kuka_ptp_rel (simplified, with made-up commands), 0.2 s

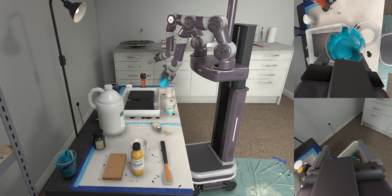R joints 50 28 44 109 0 -63 0, 358 -548 212, 57 -68 -46, -77 -64 0, 86. L joints -48 23 54 90 -13 -22 -59, 344 -154 137, 32 -47 -82, -78 36 -51, 63. Torso joints 766. Base. Camera 682 1255 648, -13 -90 -41, -99 15 -2

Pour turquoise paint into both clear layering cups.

L: PTP_REL {A1 -0.33, A2 0.13, A3 0.77, A4 -2.20, A5 0.14, A6 -0.19, A7 -12.23}
L: GRIP(61.9)
